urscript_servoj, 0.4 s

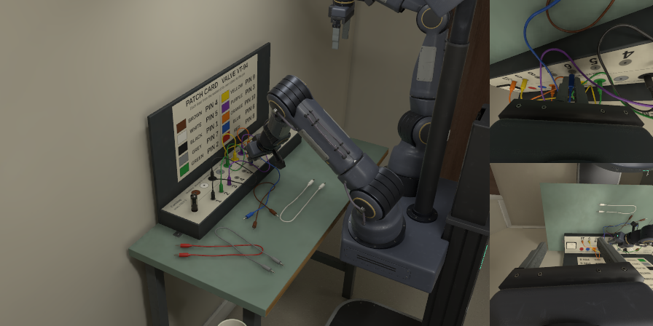R joints -41 8 -40 66 -16 108 -9, 393 -308 463, -1 0 -100, -10 100 0, 100. L joints -13 51 12 101 -106 19 85, 567 -30 92, 56 -30 -77, 47 88 0, 10. Torso joints 517. Base. Camera -248 1397 1110, 43 -73 -53, -86 -51 0
servoj([-0.7073, 0.1370, -0.6928, 1.1510, -0.2742, 1.8852, -0.1630]) # right
rq_move(23) # right
servoj([-0.2278, 0.8940, 0.2081, 1.7598, -1.8495, 0.3303, 1.4751]) # left
rq_move(231) # left
set_torso([0.517])
set_base([0.000, 0.000, 0.0000])

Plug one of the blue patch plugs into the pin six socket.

servoj([-0.7016, 0.1442, -0.6949, 1.1452, -0.2689, 1.8852, -0.1683]) # right
servoj([-0.1805, 0.9542, 0.2445, 1.7570, -2.0049, 0.3625, 1.5891]) # left
rq_move(255) # left
set_base([0.000, 0.000, -0.0002])
